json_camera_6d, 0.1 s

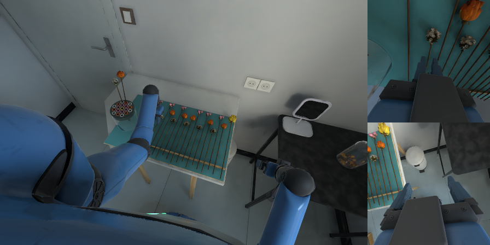R 364 188 672, 20 10 97, 93 30 -22, 94. L -163 -10 970, -1 62 78, 95 25 -19, 18. Base. Head 22 54. Camera 834, 0 -59 -81
{"right": {"position": [0.364, 0.188, 0.672], "rotation": [0.318, -0.947, 0.030, 0.926, 0.304, -0.224], "gripper": 0.094}, "left": {"position": [-0.163, -0.010, 0.970], "rotation": [0.315, -0.740, 0.595, 0.949, 0.253, -0.187], "gripper": 0.018}, "base": [0.000, 0.000, 0.000], "head": [0.383, 0.943]}

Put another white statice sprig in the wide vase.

{"right": {"position": [0.364, 0.188, 0.672], "rotation": [0.318, -0.947, 0.030, 0.926, 0.304, -0.224], "gripper": 0.094}, "left": {"position": [-0.164, 0.003, 0.984], "rotation": [0.314, -0.739, 0.596, 0.949, 0.255, -0.184], "gripper": 0.018}, "base": [0.000, 0.000, 0.000], "head": [0.383, 0.943]}
